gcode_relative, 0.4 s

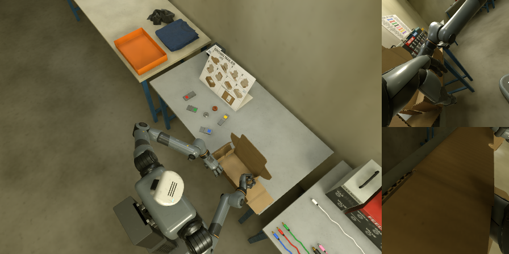R 583 -123 854, 91 -28 -32, 28 96 -2, 0, tips 15 35 108, 24 50 110, 6 45 63, -14 43 56. L 401 73 864, 3 -16 -99, -20 97 -16, 67, tips 17 -5 124, 27 -88 125, 6 -89 125, -16 -89 121. Base. Camera 24 -288 2438, 26 39 -88, 80 -59 -3

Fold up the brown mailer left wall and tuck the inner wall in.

T1 G91 G1 X0.0 Y0.0 Z0.0 A0.0 B0.0 C0.0 S0.3
T2 G91 G1 X-3.0 Y56.7 Z7.7 A-13.7 B-2.5 C-4.2 S67.6
